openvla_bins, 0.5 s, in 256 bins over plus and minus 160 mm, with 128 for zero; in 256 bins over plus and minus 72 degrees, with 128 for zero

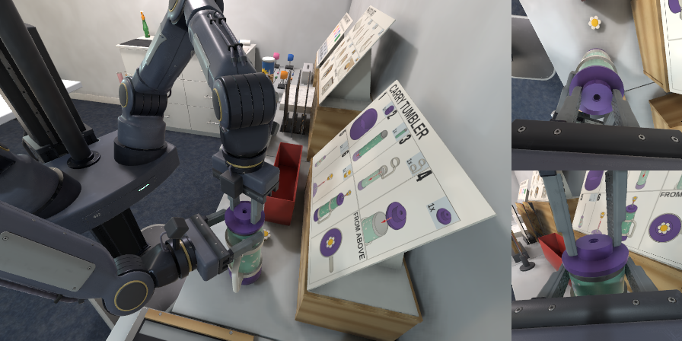R -24 112 485, 78 -27 57, 62 52 -59, 73. L -21 78 459, -2 77 64, 80 40 -45, 42. Base. Camera 1388, 3 -77 -64

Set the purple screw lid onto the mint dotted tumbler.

128 128 128 128 128 128 147 128 129 128 125 206 193 74 128 128 128
